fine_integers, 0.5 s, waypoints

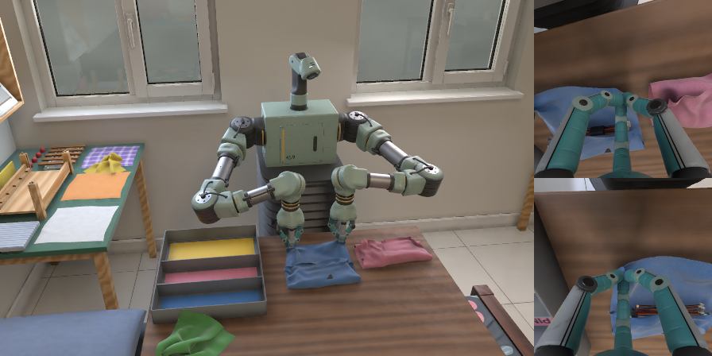R 374 -80 37, 0 0 -100, 52 86 0, 1, tips 0 -8 147, 8 6 146, -6 4 147. L 377 100 49, 0 0 -100, -31 95 0, 0, tips 0 6 147, 7 -4 141, -5 -7 148. Base. Camera 1643 -266 973, -88 8 -47, 10 100 -2
37421,-8007,3686,-8443,-30204,-26,89,0,-786,14696,834,573,14637,-612,410,14721,37743,10046,4915,4889,-31029,35,0,0,566,14699,683,-363,14099,-524,-667,14762,0,0,0

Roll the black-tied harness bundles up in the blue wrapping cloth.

37733,-7611,4570,-7400,-30549,35,3039,0,1696,13007,-2148,-1219,12158,2428,-1410,12061,37737,10047,4909,4885,-31028,38,107,0,-833,13896,508,-271,13934,1147,636,13615,-7,7,1
